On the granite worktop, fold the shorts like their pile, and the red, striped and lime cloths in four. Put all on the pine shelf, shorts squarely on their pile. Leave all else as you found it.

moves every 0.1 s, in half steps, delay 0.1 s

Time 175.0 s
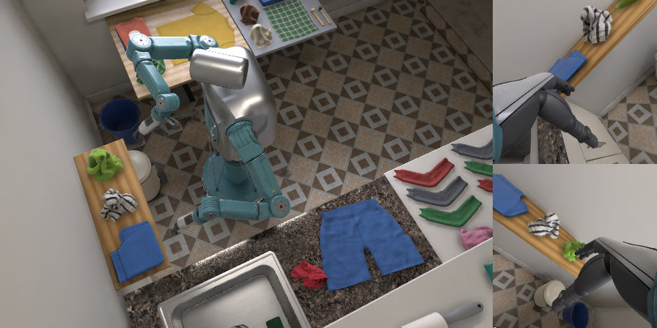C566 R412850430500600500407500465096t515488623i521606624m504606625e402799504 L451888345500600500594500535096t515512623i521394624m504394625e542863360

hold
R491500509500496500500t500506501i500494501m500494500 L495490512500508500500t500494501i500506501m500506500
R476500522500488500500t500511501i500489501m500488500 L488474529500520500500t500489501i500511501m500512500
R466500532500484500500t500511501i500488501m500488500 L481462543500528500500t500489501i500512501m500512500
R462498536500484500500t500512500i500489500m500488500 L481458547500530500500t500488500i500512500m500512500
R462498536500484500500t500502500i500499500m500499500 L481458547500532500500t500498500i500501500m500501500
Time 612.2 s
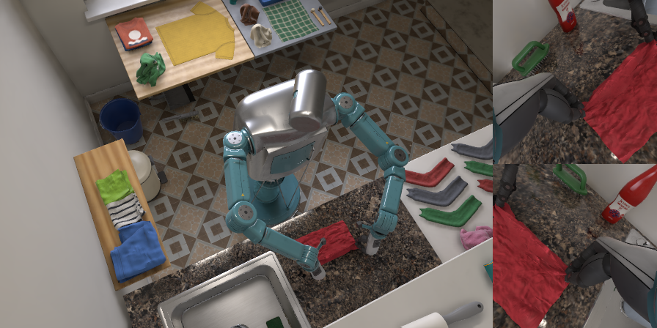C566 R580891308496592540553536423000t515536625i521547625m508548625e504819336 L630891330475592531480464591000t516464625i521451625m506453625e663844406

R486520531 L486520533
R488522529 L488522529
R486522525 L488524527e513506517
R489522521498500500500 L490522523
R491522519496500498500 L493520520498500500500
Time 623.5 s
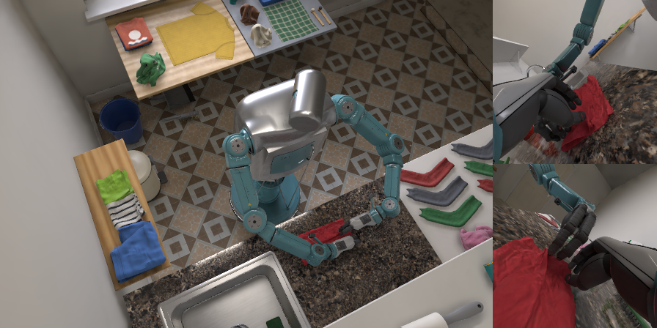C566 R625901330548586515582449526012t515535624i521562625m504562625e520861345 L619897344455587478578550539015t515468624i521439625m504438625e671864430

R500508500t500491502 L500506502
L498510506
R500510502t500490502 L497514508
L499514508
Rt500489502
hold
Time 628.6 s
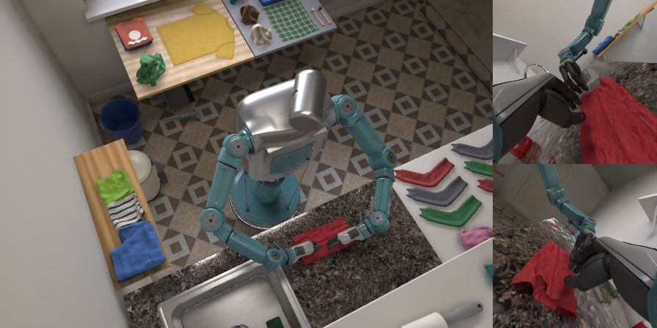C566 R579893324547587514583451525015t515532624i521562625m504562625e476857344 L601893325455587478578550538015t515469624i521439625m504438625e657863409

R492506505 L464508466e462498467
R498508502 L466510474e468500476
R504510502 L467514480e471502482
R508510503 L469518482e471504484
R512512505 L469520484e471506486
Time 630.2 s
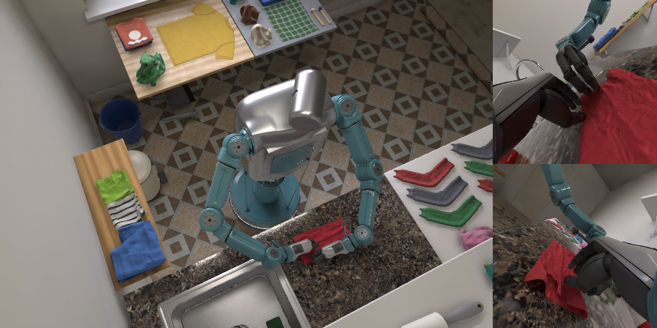C566 R580897325547587514583451526015t515532624i521562625m504562625e477859345 L587901315455587478578550538015t515468624i521439625m504438625e643865401

L500510500
L500512500t500501501
hold
Lt500504502
L500508500t499506502
Lt499507502
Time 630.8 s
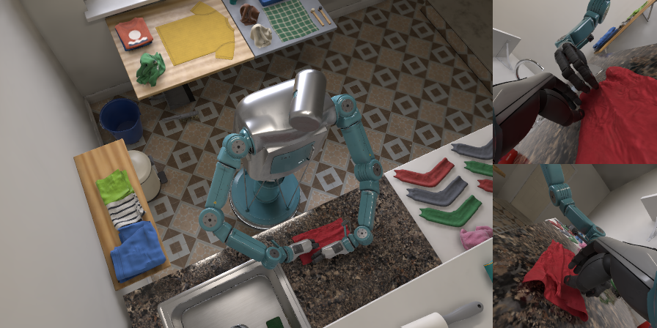C566 R580897326547587514583451526015t515532624i521562625m504562625e477859345 L587901314455587478578550538011t515464624i521439625m504438625e643865400

Lt499508502
Lt499509502
Lt499510502
hold
L500510500t499511502
R498506498 Lt499511502
R496510500 Lt499512502
R496514500502498498500
R496512500 Lt499513502
R498508500 Lt499513503
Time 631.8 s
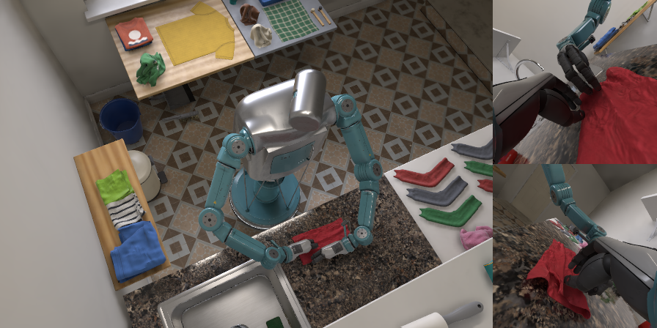C566 R579899326548587515583450526015t515532624i521562625m504562625e477860346 L587901314455587478578550538012t515465624i521439625m504438625e643865400

Lt499514503
hold
L502510500
Lt499514502
Lt499514502
R500500498 Lt499514502
L504512502t499514502
Lt499514502
R502500498 Lt499514502
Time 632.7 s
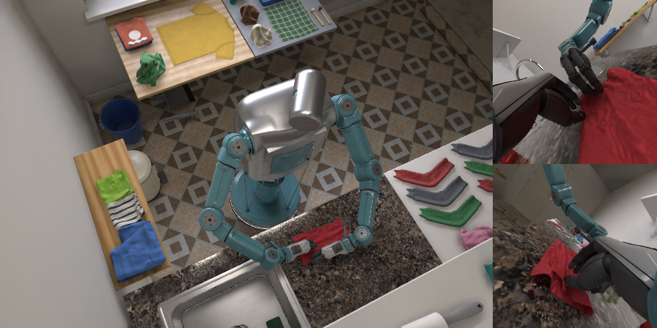C566 R579900326548586515583450526015t515532624i521562625m504562625e477861346 L587901314455586478578550538014t515467624i521439625m504438625e643865400

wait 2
Lt499515502
L502510500
R500502498
hold
R500502500 L504512502
R498502504 Lt499513502
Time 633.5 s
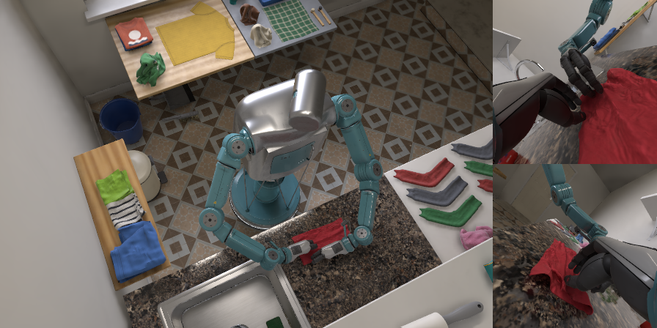C566 R579900325548586515582450526015t515532624i521562625m504562625e477861346 L587900314455587478578550538016t515469625i521439625m504438625e643865400

R491502507
R487502509
R487502511
R487502511 L504512500t499512501
R487502511
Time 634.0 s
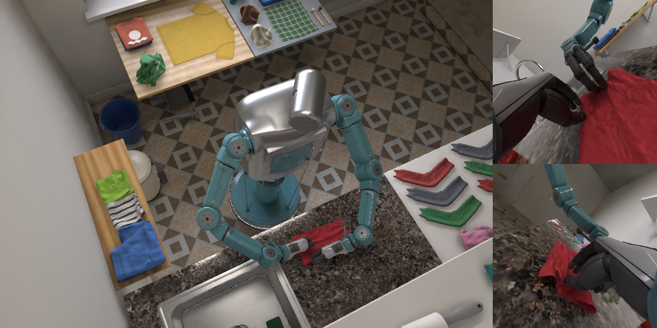C566 R576900328548586515583450526015t515532624i521562625m504562625e474861347 L587900314455587478578550538016t515469625i521439625m504438625e643865400

R485502511 Lt499511501
R485502513 Lt499511502
R487502513
R487502511
R487502511
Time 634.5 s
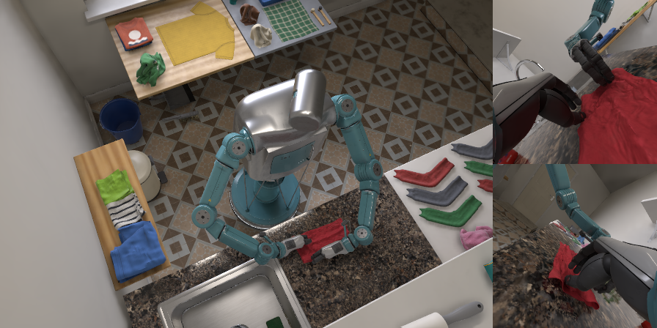C566 R573900331548586515583450526014t515533624i521562625m504562625e470860349 L587900314455587478578550538016t515469625i521439625m504438625e643865400

R485502511 Lt499510501
R485502511
R487502511
R487500511 Lt499510502
R487502511
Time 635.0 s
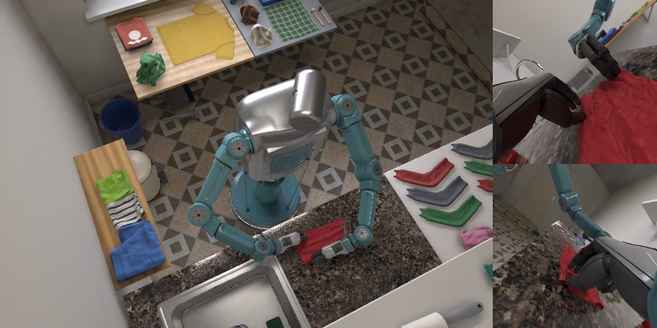C566 R568901335548586515583450526014t515532624i521562625m504562625e465860351 L587901314455587478578550538015t515469624i521439625m504438625e643865400

R489502509
hold
Lt499509502
hold
hold
R500492500t500499500 L502500500
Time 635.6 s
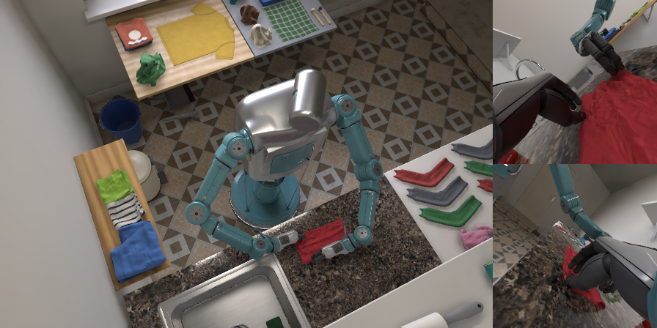C566 R567901336548586515583450526014t515533624i521562625m504562625e464860352 L587900314455587478578550538015t515468625i521439625m504438625e643865400

R498480500 L502488500
R496472498498502502500 L502480500
R492472495 L500476502502500496500t500503500
R483472489498506506500 L502474504507500488500t501495498
R473470480497510510500 L504476506509500481500t501492498
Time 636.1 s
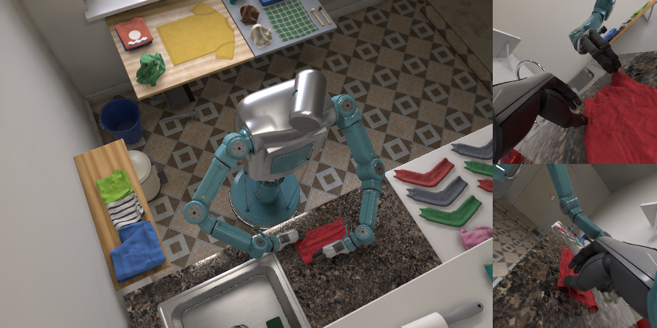C566 R565894335546588513584452525015t515532624i521562625m504562625e461856352 L588896315459589480579546540022t514475626i521439625m504438625e646862400

R466472476497510510500 L505476510509502479500
R462474471499508508500 L505480512509502481500t500496499
R460474469499508508500 L507482513509502485500t500498500
R462476471498508506500 L507486513507502486500
R475486482498504504500 L505490508505500492500
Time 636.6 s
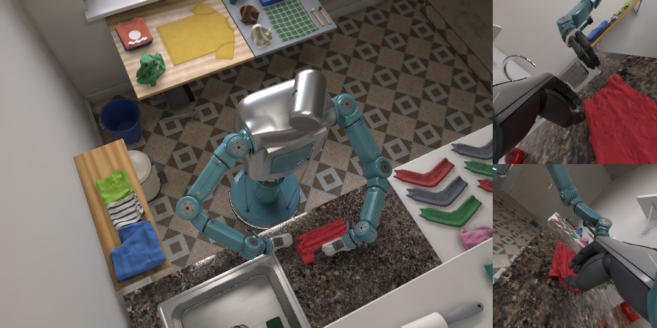C566 R556888328541591509589458519015t515532624i521562625m504562625e456850353 L590891318472595487586531541015t515468624i521439625m504438625e649855398

L502496504502500496500
R500500498
hold
hold
R480486505502512506500 L504500506502502496500t500506500i500494500m500494500
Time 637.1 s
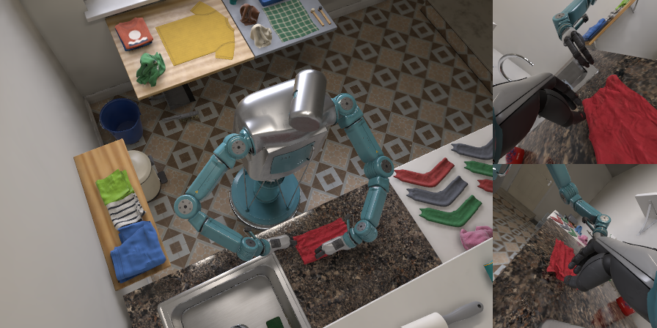C566 R554887327540591508590459518015t515532624i521562625m504562625e454848353 L590891319475596488587528542015t515468624i521439625m504438625e649853398

R460472505503524510500 L507500513503502492500t500510500i500489500m500490500
R447462509505530512500 L509500517505502490500m500491500
R447462509505530512500 L509500517505502490500
R449464509505532512500 L511500515505502490500e512482501
R451466509503532512500 L511502515505502490500
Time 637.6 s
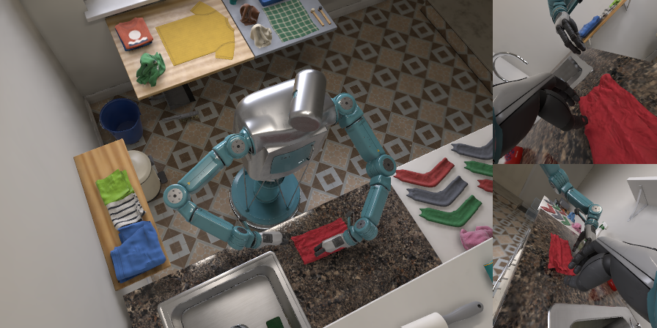C566 R542879328531595502595469494015t515532624i521562625m504562625e443837362 L593891322482598492589519541035t515478624i521428625m504428625e652850399

R451466511505530512500 L509502515505502490500
R451466511505530512500 L507502515505502490500
R451466511505530514500 L509500513503502490500
R451466511505530514500 L509502513503502492500
R451466511505530512500 L509504515505502492500
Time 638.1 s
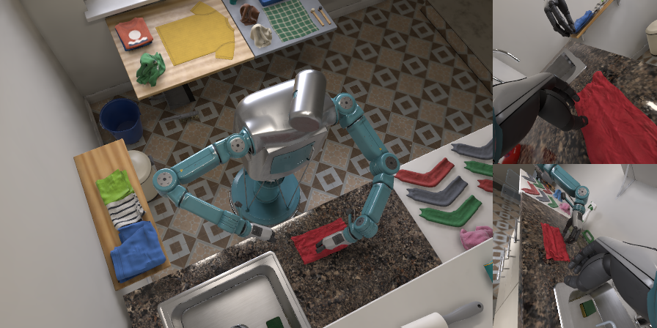C566 R529870331520598499592481467015t515532624i521562625m504562625e434829373 L595891326491599495591510540035t515478624i521428625m504428625e654847399

R451468513505530512500 L509506515504502494500
R453466515503530512500 L509506513502502494500
R455466515503532514500 L509510513502502494500
R455468515505532514500 L509510513502500494500
R453470515505530512500e490496529 L509512513502500494500
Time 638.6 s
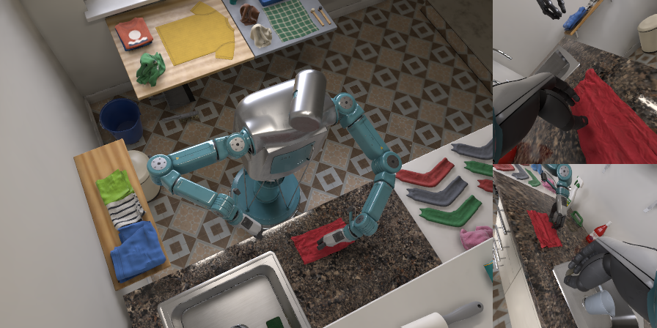C566 R516861335508600498581492442015t515532624i521562625m504562625e430824384 L598893330496600498592504539035t515478624i521428625m504428625e656846400

R453468515505530512500e490498527 L507512511502500494500
R457470515503528512500 L507512511502502494500
R473482510503518508500 L506508506
R490494505
hold
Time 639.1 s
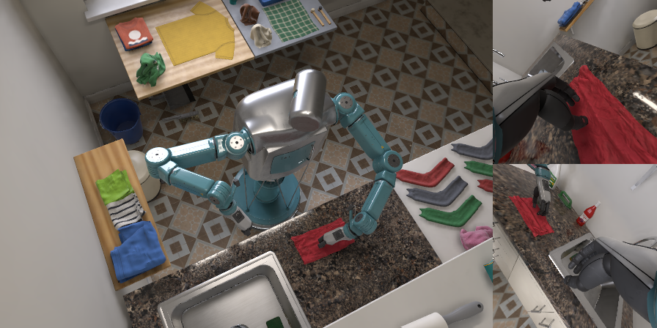C566 R507856338500600500569500427015t515532624i521562625m504562625e428823389 L600896332500600500592500538035t515478624i521428625m504428625e657846401

hold
hold
L498510500
L498522500
L500528502502498498500
L500526502
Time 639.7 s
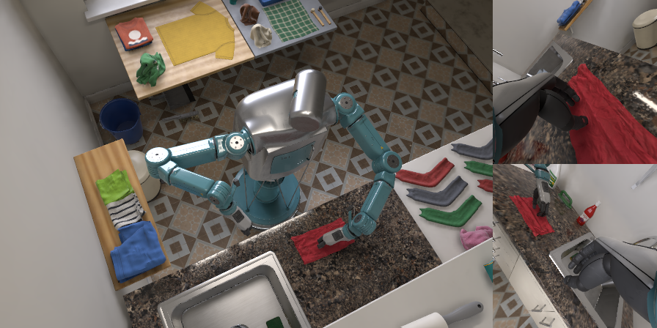C566 R507856338500600500569500428015t515532624i521562625m504562625e428823389 L600899332500600500592500539035t515478624i521428625m504428625e656848401

L500516500
hold
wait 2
L500502500
L500506500
L500508500
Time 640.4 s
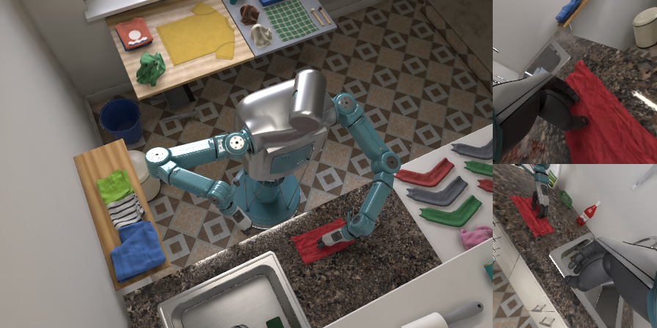C566 R507856338500600500569500428015t515532624i521562625m504562625e428823389 L600901332500600500592499539035t515478624i521428625m504428625e656849401

L500508500
L500508500
L500510500
hold
R500500498
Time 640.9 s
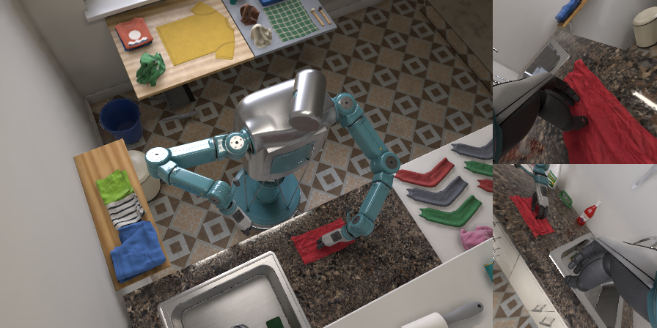C566 R507856338500600500569500428015t515532624i521562625m504562625e428823389 L599902332500600500592500539035t515478624i521429625m504428625e655850401

Li500499501m500499501
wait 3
L502510502500500500500
hold
Li501498500
L500510500
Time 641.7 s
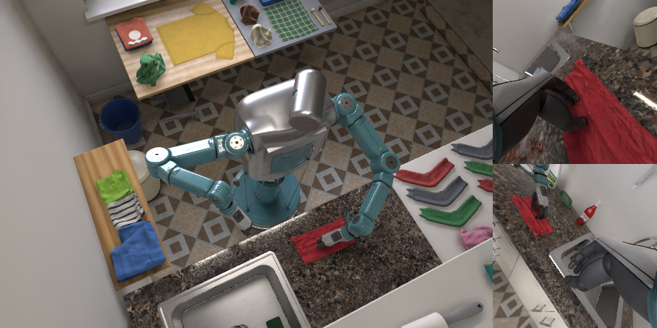C566 R507856338500600500569500428015t515532624i521562625m504562625e428823389 L599902332500600500592500539035t515479624i521428625m504429625e656850402

Lm500498500
Lt500497500i500502500m500502500
Lt500495500i500505500m500505500
hold
L502508502t500495500i500505500m500505500
Lt500495500i500505500m500505500
Lt500495500i500505500m500505500
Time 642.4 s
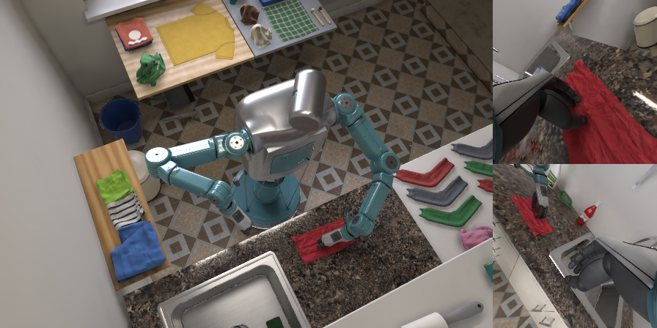C566 R507856338500600500569500428015t515532624i521562625m504562625e428823389 L599902332500600500592500539026t515475625i521434625m504434625e656850401

Lt500495500i500505500m500505500
Lt501495500i500505500m500505500
Lt501495500i500505500m500505500
L502510500t501494500i500505500m500505500
Lt500494500i500505500m500505500
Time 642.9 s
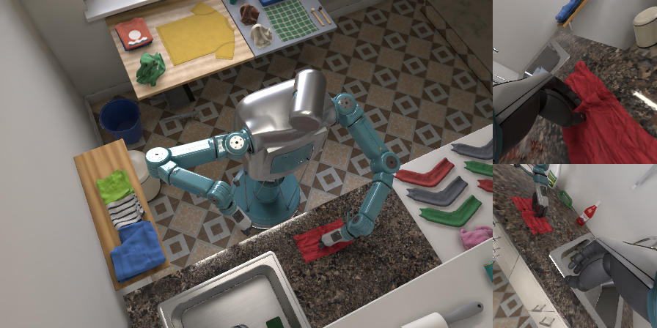C566 R507856338500600500569500428015t515532624i521562625m504562625e428823389 L599902332500600500592500539012t515469625i521442625m504442625e656850401

Lt500494500i500505500m500505500
L500508500t500493500i500505500m500505500
Lt500493500i500506500m500505500
Lt500498499i500506499m500506500
Lt500496499m500504500
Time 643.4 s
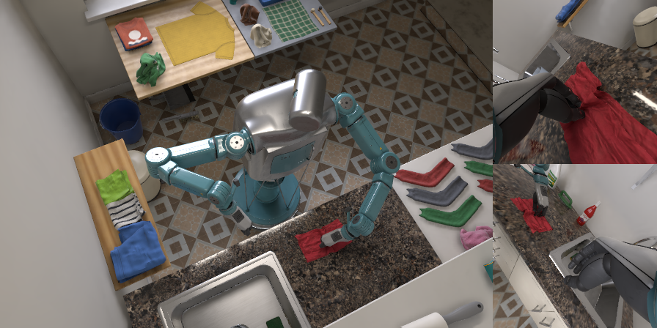C566 R507856338500600500569500428015t515532624i521562625m504562625e428823389 L599902332500600500592500539001t515464626i522448626m504448626e656850401

Lt502484495i499508497m500504498
Lt503473491i498513494m500506496
Lt504466486i497518491m500508494
hold
Lm501508495
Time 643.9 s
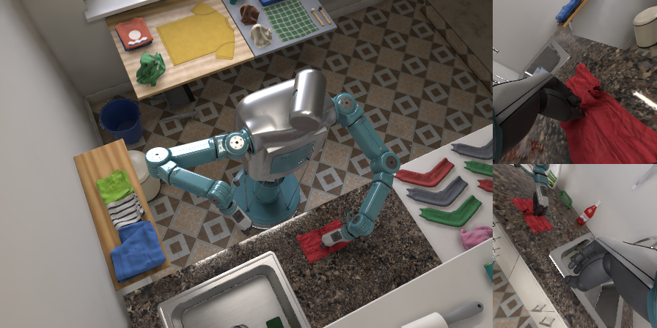C566 R507856338500600500569500428015t515532624i521562625m504562625e428823389 L599902332500600500592500539000t515463626i522449626m503451625e656850401

Li497519491
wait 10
L500510500
hold
hold
hold
L502498500
L502486500
L500474500
L500468502
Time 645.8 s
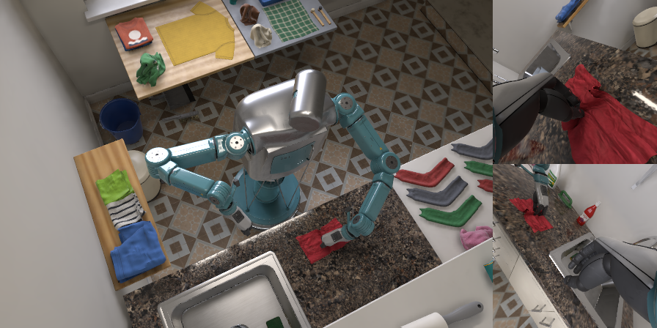C566 R507856337500600500569500428015t515532624i521562625m504562625e428823389 L600901332500600500592500539000t514462625i521448626m503451624e656849401

L500468500
L500470498
L500470500
L500470502
L500470500
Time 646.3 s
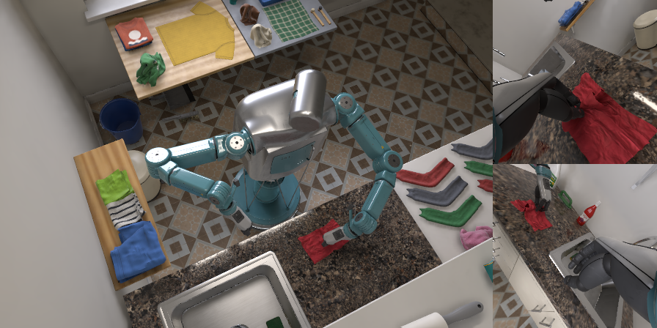C566 R507856337500600500569500428015t515532624i521562625m504562625e428823389 L599893332500600500592500539000t514462625i521448626m503451624e657846401

L500472498
L500482500
L500494500
hold
hold
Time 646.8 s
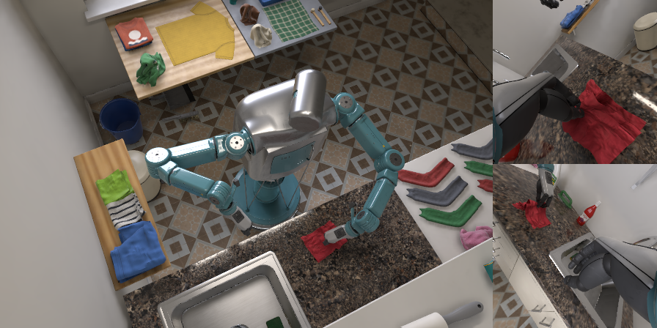C566 R507856338500600500569500428015t515532624i521562625m504562625e428823389 L599888332500600500592500539000t514462625i521448626m503451624e657843401

hold
L502484500
L504466502
L506456502
L506458502
L506458500e504472498
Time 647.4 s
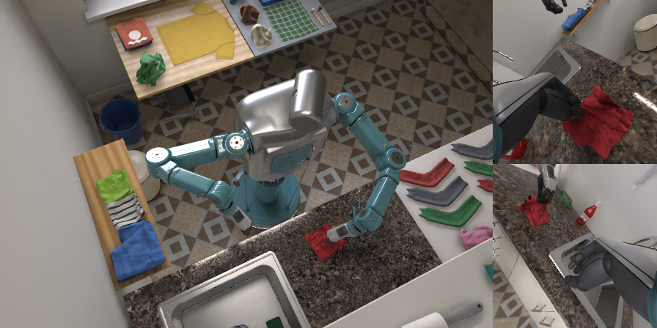C566 R507856338500600500569500428015t515532624i521562625m504562625e428823389 L600881332500600500592500539000t514462625i521448626m503451624e658841401

L506458500
L506460502
L504462502
L502474502
L500490500
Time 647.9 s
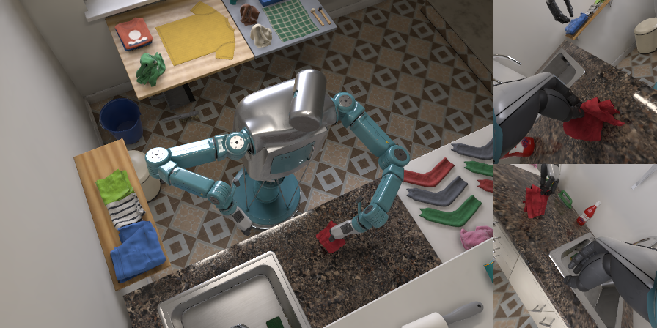C566 R507856338500600500569500428015t515532624i521562625m504562625e428823389 L602871333500600500592500539000t514462625i521448626m503451624e659835401

hold
hold
hold
hold
L492518497502500498500
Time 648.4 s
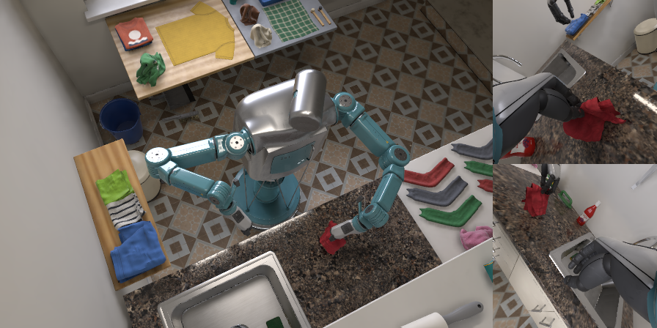C566 R507856338500600500569500428015t515532624i521562625m504562625e428823389 L602870333500600500592500539000t514462625i521448626m503451624e659834400

L482536495502500494500
L477544490503500492500
L473540488503500492500
L469536488503500492500
L467536486503500492500
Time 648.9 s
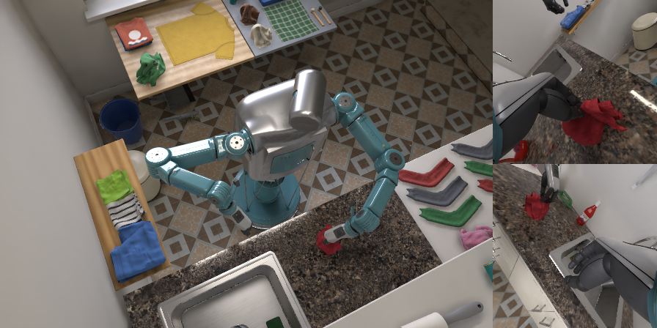C566 R507856338500600500569500428015t515532624i521562625m504562625e428823389 L597879331505600503592494539000t514462625i521448626m503451624e655837397

L465534486503500492500
L465532486503500492500
L465530486503500492500
L463530484502500494500e457500477
L461530483502500494500
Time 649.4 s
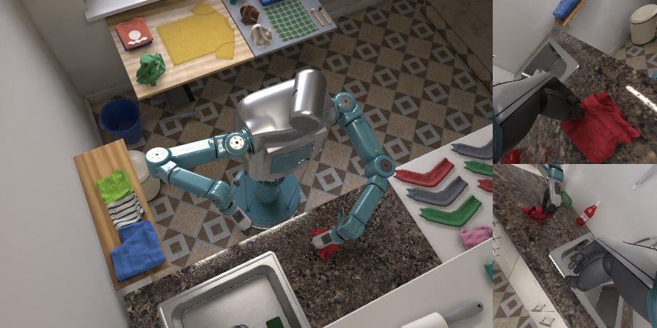C566 R507856338500600500569500428015t515532624i521562625m504562625e428823389 L587889327513599506591486538000t514462625i521448626m503451624e642839390

L461526483502500494500
L461526485502500494500
L461526485
L461526483500500496500
L461524483500500496500
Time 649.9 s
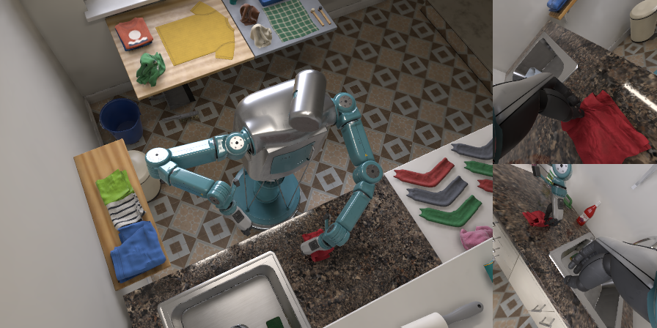C566 R507856338500600500569500428015t515532624i521562625m504562625e428823389 L578895323516598508591482538000t514462625i521448626m503451624e632840387

L459522483500500496500
L461518483
L475512490500500498500
hold
L500500500
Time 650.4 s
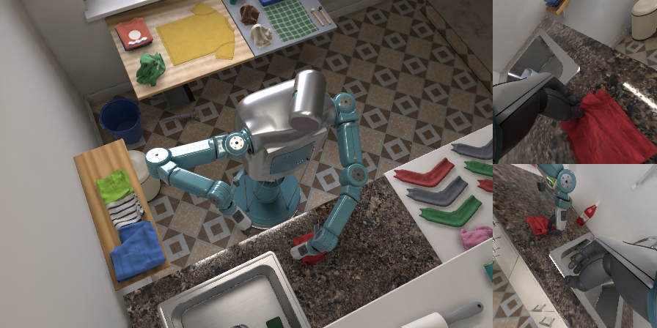C566 R507856338500600500569500428015t515532624i521562625m504562625e428823389 L570899320519598508590479538000t514462625i521448626m503451624e618842384

hold
hold
L512476503498498504500
L524452508498496506500
L531440512497494508500e566472508
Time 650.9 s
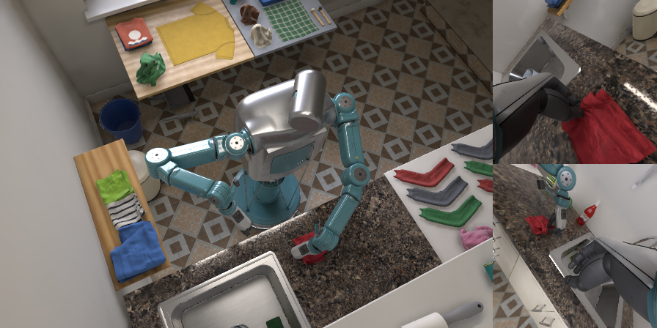C566 R507856337500600500569500428015t515532624i521562625m504562625e428823389 L571896320518598507590481539000t514462625i521448626m503451624e620841384

L527442514497492508500
L523444514498488506500
L521446513498482504500
L521446515498474504500
L519446517498468504500
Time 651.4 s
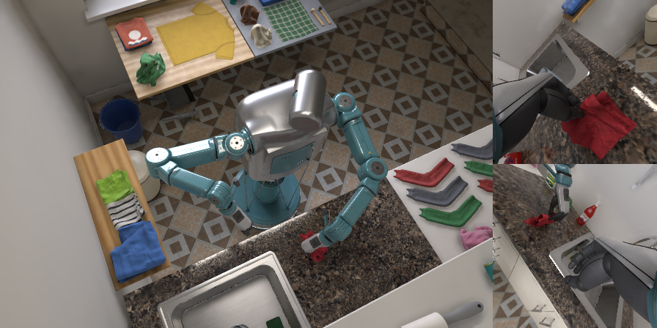C566 R507856338500600500569500428015t515532624i521562625m504562625e428823389 L577881324512599506586487549000t514462625i521448626m503451624e635834387

L515450519498466504500
L511452521498466504500
L508458525498466504500
L504466524498466504500e527466516
L501478520500466502500
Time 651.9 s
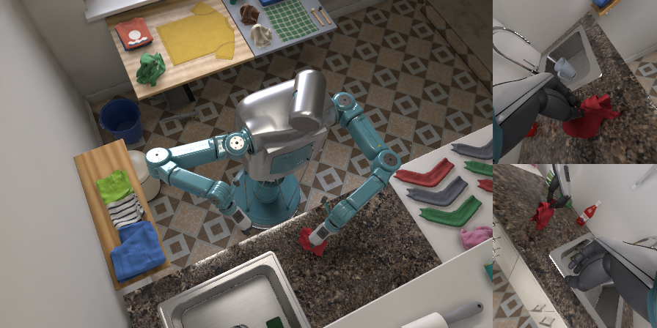C566 R507856338500600500569500428015t515532624i521562625m504562625e428823389 L580869330506600506565491575000t514462625i521448626m503451624e647825392

L497486516500466502500
L495494516500466500500
L495494516500466500500
L493496520500466500500
L491496521500466500500
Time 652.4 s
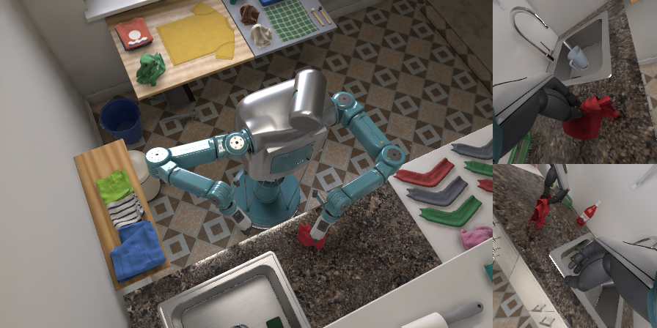C566 R507856338500600500569500428015t515532624i521562625m504562625e428823389 L579866334504600507543492590000t514462625i521448626m503451625e648821393

L490496523500466500500
L490496525500466500500
L490496527500466500500e490480497
L490496529500466500500e488478497
L488496531500466500500
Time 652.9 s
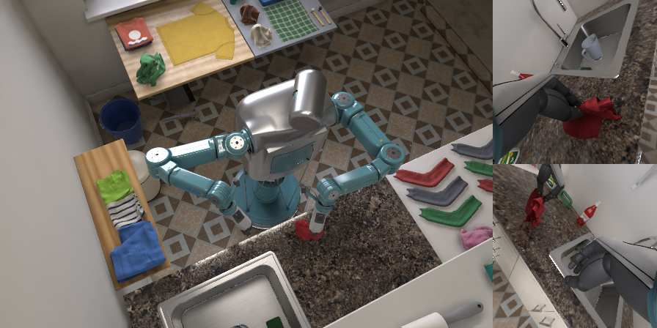C566 R507856338500600500569500428015t515532624i521562625m504562625e428823389 L577865341501600508511492599000t513462625i521449626m503450625e646816393

L488494531500466500500
L488498533500466500500
L486498533500466500500
L486498535500466500500
L486498537500466500500
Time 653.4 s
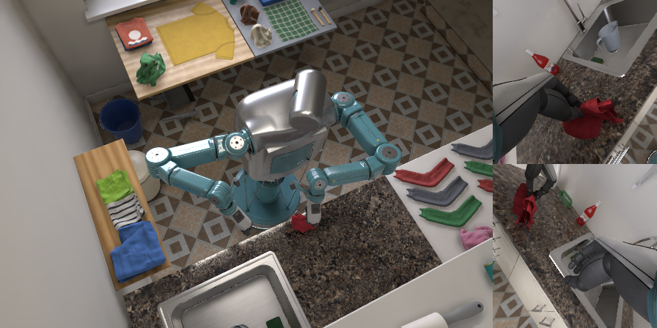C566 R507856338500600500569500428015t515532624i521562625m504562625e428823389 L574864348499600507484493598000t513461625i521449626m503450625e642814391

L485500539500466500500
L486500535500468500500
L491500521500480500500
L497500510500492500500
hold
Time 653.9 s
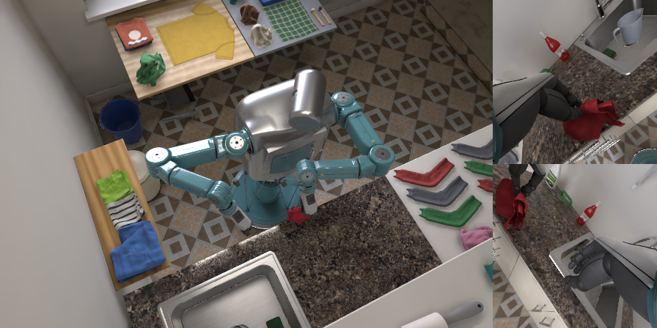C566 R507856338500600500569500428015t515532624i521562625m504562625e428823389 L570864356497600506460493592000t513461625i521449626m503450625e634812389

hold
hold
hold
B500498496
B500496489
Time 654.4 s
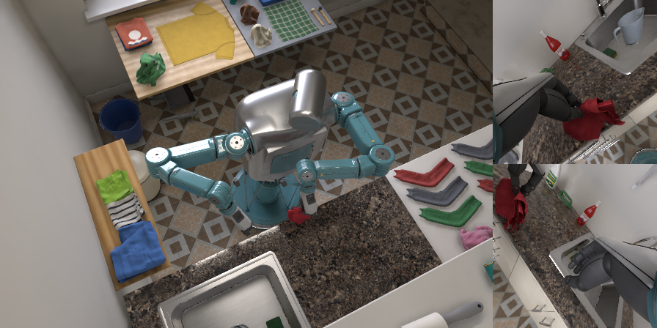C566 R507856338500600500569500428015t515532624i521562625m504562625e428823389 L571864356497600506460493592000t513461625i521449626m503450625e634812389

B501493482
B501490475
B501487469
B501484462
B501482456
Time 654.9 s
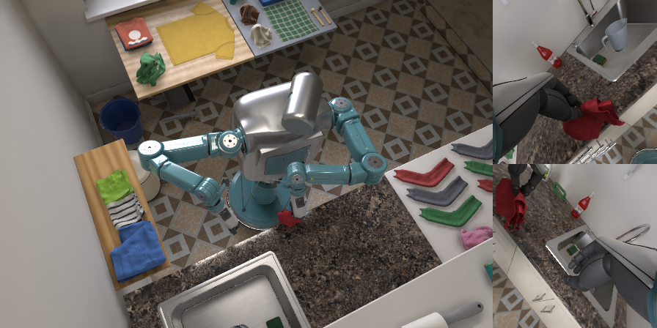C566 R490856340500600500561500421015t515532624i521562625m504562625e417823399 L555864352498600506470493595000t513461625i521449626m503450625e622812377

B501480450
B501478445
B501475440
B501473435
B501472431
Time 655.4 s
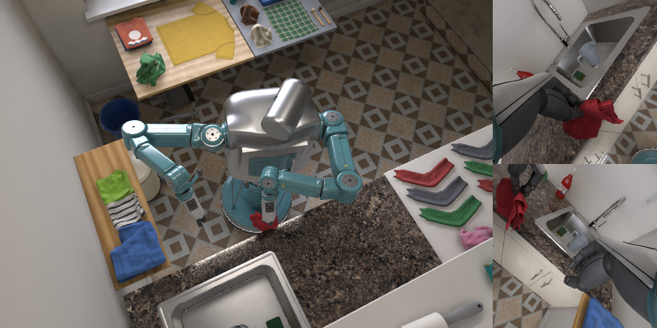C566 R457856350500600500543500410015t515532624i521562625m504562625e398823424 L523864348499600507491493599000t513461625i521449626m503450625e593812358

B500471427
B500469424
B501468421
B501467419
B501466417
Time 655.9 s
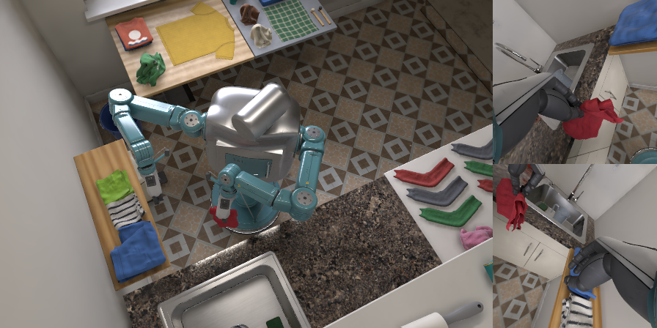C566 R416856375500600500515500401015t515532624i521562625m504562625e381823463 L479864354501600507520493598000t513461625i521449626m503450625e550812344

B500466416
B500466416
B500466416
B501466416
B501467417
